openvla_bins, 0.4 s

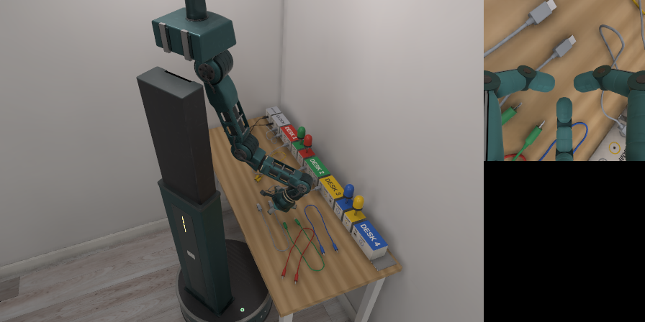R 160 187 1612, -11 24 97, 73 -64 24, 24, tips 0 -20 137, 18 10 136, -18 10 136. Base. Camera 1287, -4 -74 -67

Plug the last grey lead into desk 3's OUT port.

123 127 137 130 128 128 41 128 128 128 128 128 128 128 128 128 128 128 128
